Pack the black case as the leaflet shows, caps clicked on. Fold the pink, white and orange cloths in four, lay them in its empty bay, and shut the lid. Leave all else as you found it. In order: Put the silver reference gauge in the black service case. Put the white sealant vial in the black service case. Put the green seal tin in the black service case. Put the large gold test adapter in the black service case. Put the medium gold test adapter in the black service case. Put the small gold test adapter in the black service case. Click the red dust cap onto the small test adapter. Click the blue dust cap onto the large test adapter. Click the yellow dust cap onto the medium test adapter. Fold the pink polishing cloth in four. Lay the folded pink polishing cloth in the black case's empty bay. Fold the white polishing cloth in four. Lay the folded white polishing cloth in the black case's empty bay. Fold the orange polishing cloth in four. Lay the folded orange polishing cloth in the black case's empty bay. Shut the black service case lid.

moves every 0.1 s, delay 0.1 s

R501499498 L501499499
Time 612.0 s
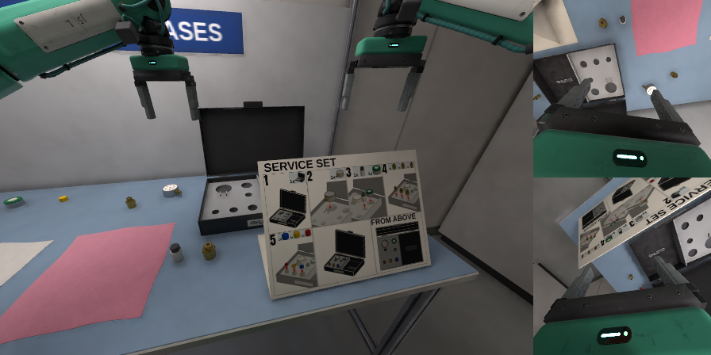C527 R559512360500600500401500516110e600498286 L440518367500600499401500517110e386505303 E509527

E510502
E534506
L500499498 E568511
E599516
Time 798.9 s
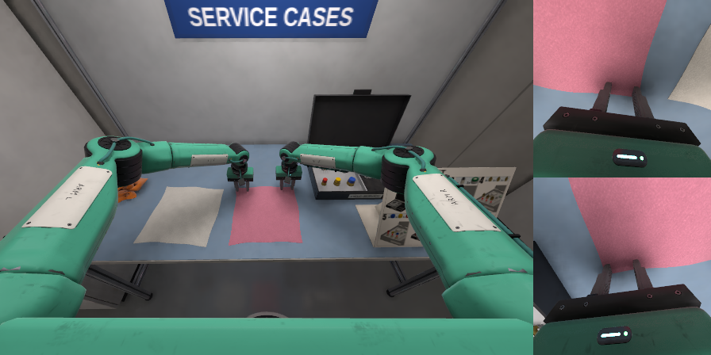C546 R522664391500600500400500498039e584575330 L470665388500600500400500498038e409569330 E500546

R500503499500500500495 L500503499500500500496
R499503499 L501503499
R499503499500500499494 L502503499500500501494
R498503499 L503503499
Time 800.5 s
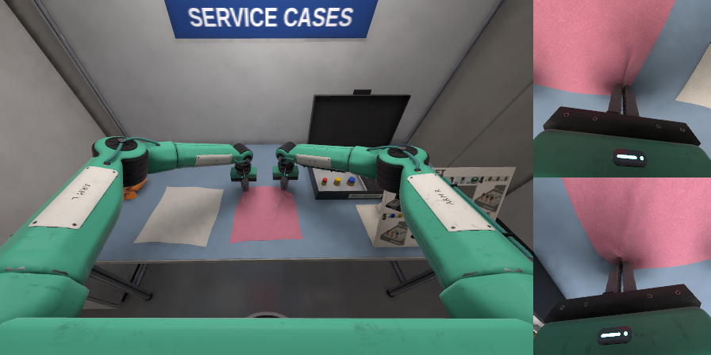C546 R518664391500600500400500498002e581576331 L474665389500600500400500498005e412570331 E500546

L502502499500500500495
R499503499
hold
hold
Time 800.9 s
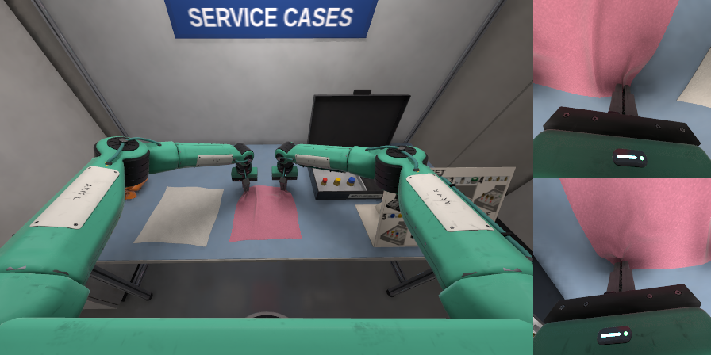C546 R517664391500600500400500498002e581576331 L475665389500600500400500498002e413570331 E500546

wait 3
R500499497501500500500 L500499497501500500500
R500495496503500500500 L500495495503500500500
R500491495504500500500 L500491495504500500500
R500488494504500500500 L500488494504500500500
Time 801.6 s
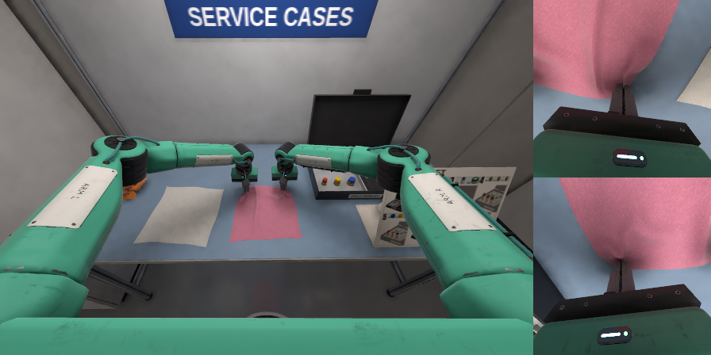C546 R517663390500600503400500498002e584574330 L475664387500600503400500498002e410567330 E500546

R501487493504500500500 L500487493504500500500
R500487493504500500500 L500487493505500500500
R501487492505500500500 L500488492505500500500
R501487491505500500500 L500487491505500500500
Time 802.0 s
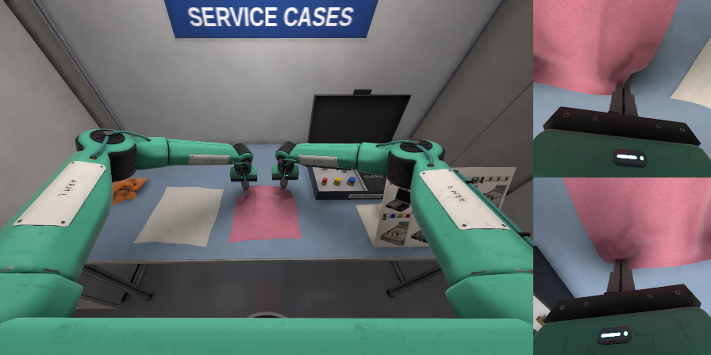C546 R517658387500600510400500498002e588569330 L475659385499599510400500498002e406563329 E500546

R501486490505500500500 L500486489505500500500
R501486488506500500500 L500486487505500500500
R500486486506500500500 L500486486506500500500
R500486486506500500500 L500486485506500500500
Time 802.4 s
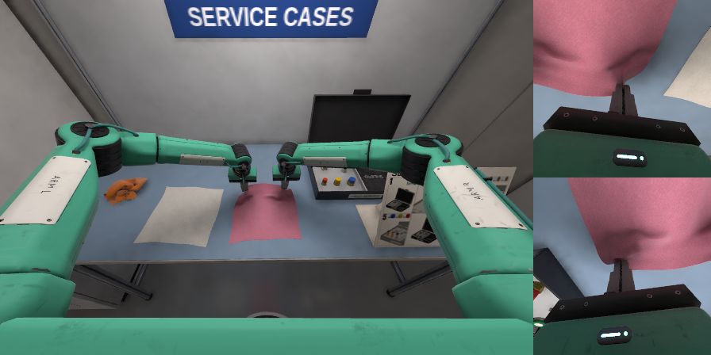C546 R518653384500599517400500498002e593566329 L475653381499599517400500498002e402558328 E500546

R500487484506500500500 L500486484506500500500
R501487483507500500500 L500487482507500500500
R501488482507500500500 L500488481507500500500
R501489481507500500500 L500489480507500500500e494491497
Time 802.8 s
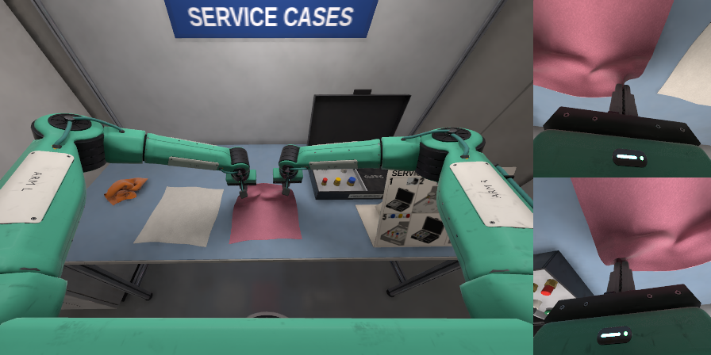C546 R518647376500596528400500498002e599560327 L475647373499596528400500498002e397552326 E500546

R501490480507500500500 L500490479507500500500e497491498
R501492479507500500500 L500492478507500500500
R501494478507500500500 L500494478507500500500
R501495478507500500500 L500495478507500500500
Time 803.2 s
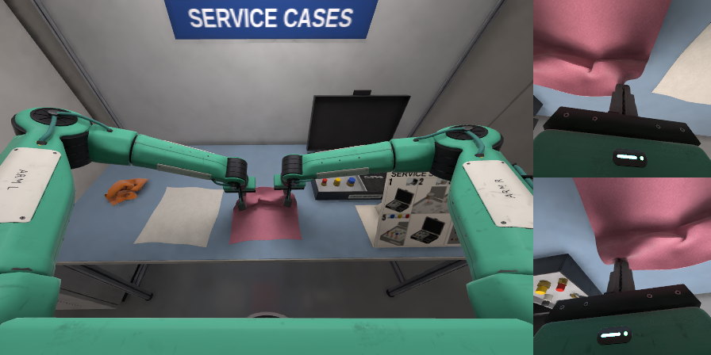C546 R518644369499593537400500498002e602559326 L475644365499593537400500498002e395550325 E500546

R501497478507500500500 L500496477507500500500
R501499478508500500500 L500498476508500500500
R501501478508500500500 L500501477508500501500
R501502478507500500500 L500503478507500501500
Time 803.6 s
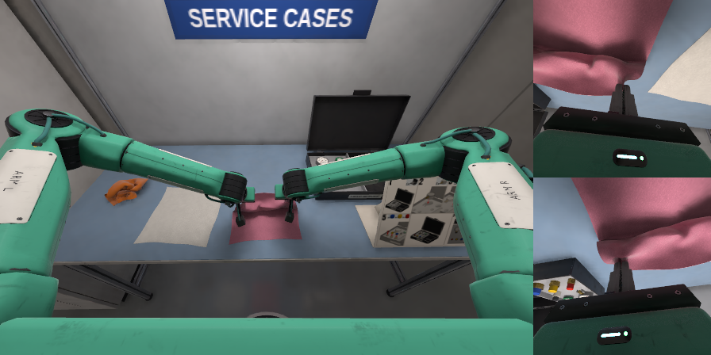C546 R519643358499587549400500497002e605560324 L474643354499587549400500498002e393552324 E500546

R501504480507500500500 L500504479507500500500
R501505481507500500500 L499505480507500500500
R501507481507500500500 L499507480507500500500e506512503
R501508482507500500500e494510502 L500508481507500500500
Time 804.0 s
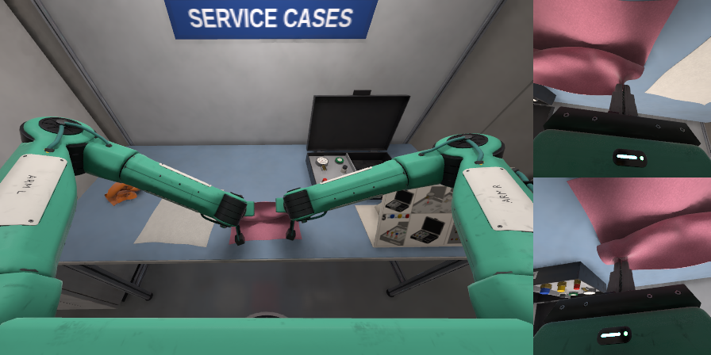C546 R519645351499582557400500497002e606564324 L474645347499582557400500498002e394555325 E500546

R501508484507500500500e495510502 L501508483507500500500
R500509485507500500500 L500509485507499500500
R500511486506501500500 L500510486506500500500
R501510488506500500500 L500511487506500500500
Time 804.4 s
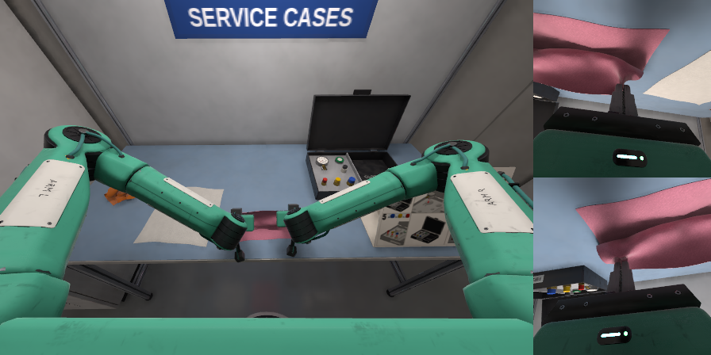C546 R520648344499576565400500497002e603569325 L474648340498576565400500498002e397561326 E500546

R501510489506500500500 L499510489506500500500
R500510489506500500500e484501507 L500510490505500501500e511513503
R498510490505500500500e465478517 L501510490505500500500e524498509
R499509493504500500500e452464520 L500510492505500500500e536486513
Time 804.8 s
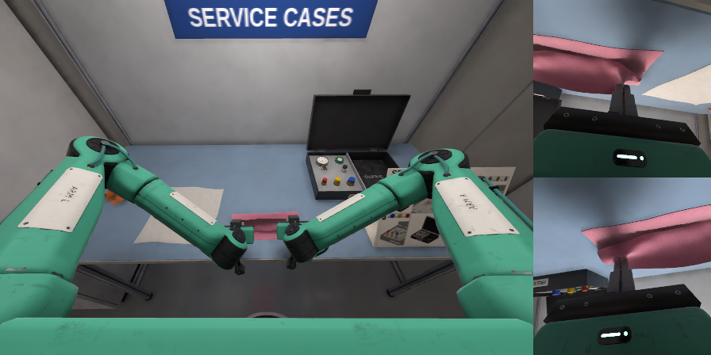C546 R520653339498570572400500498002e599573326 L474653335498570572400500498002e401568327 E500546

R501509495504500500500e451467517 L499509494504500500500e541483511
R502508495504501500500e455478511 L499508494504499501500e539486510
R501507495503501499500e460484507 L500507495503499501500e535490507
R501506496503500499500e469490505 L500506496503500500500e528494504
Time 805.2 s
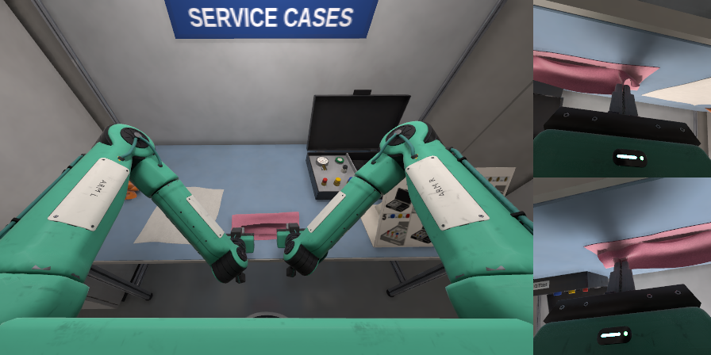C546 R520658336498564577400500498002e574559334 L474658332498564577400500498002e422562333 E500546

Re483495502 L500503497e514497502
L500501498
hold
hold
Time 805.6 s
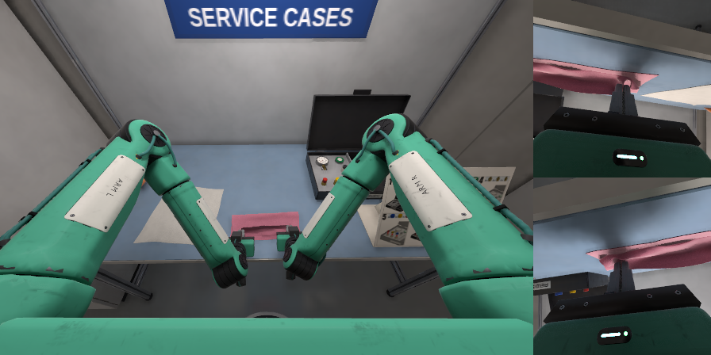C546 R520659336498563578400501498002e570558334 L474659331498562578400500498002e426561334 E500546

R500498501 L500497501
R500495503 L499494504
R500489508 L499489508
R500485512 L499485512
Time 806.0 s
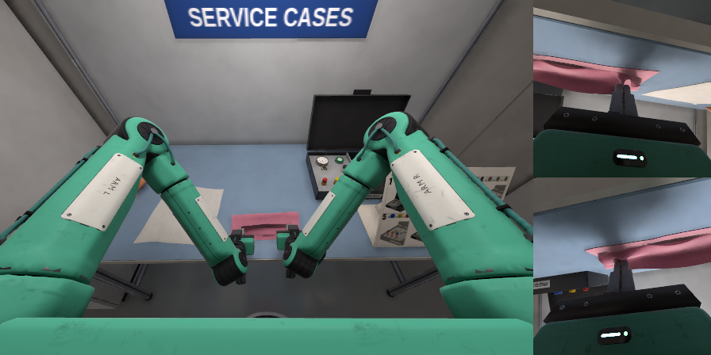C546 R520658337499563578400501498002e570557334 L474658333498562578400500498002e425560334 E500546

R500482515 L499482515
R500479517 L500479517
R500479519501501501500e518484496 L499479519
R500481520e526493495 L499481520
